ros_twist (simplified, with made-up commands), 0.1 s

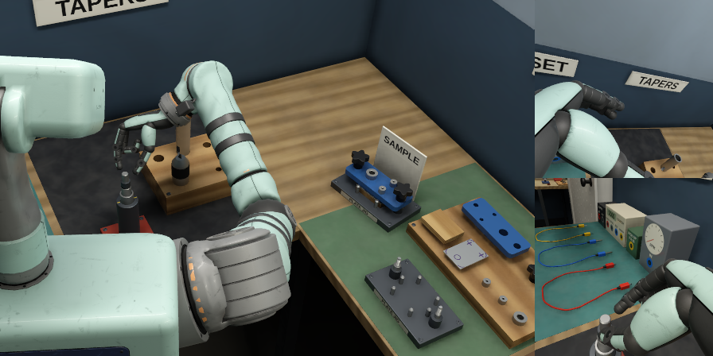R 468 -82 1035, -60 27 -75, 42 91 -1, 10, tips 13 23 105, 13 55 106, 5 37 54. L 438 158 1309, 24 -89 -40, -91 -35 23, 81, tips 13 10 103, 18 -89 104, 3 -89 105. Camera -492 -159 1900, 72 -13 -68, -11 -99 8

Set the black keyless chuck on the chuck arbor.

right_twist: {linear: {x: 0.056, y: -0.063, z: 0.038}, angular: {x: 0.03, y: -0.02, z: -0.55}}
right_gripper: {position: 0.032}
right_thumb: {thumb_x: 0.000, thumb_y: -0.032, thumb_z: 0.001}
right_index: {index_x: 0.002, index_y: 0.039, index_z: 0.000}
right_middle: {middle_x: 0.000, middle_y: 0.001, middle_z: 0.015}
left_twist: {linear: {x: 0.000, y: 0.000, z: 0.000}, angular: {x: 0.00, y: 0.00, z: 0.00}}
left_gripper: {position: 0.081}
left_thumb: {thumb_x: 0.000, thumb_y: 0.000, thumb_z: 0.000}
left_index: {index_x: 0.000, index_y: 0.000, index_z: 0.000}
left_middle: {middle_x: 0.000, middle_y: 0.000, middle_z: 0.000}
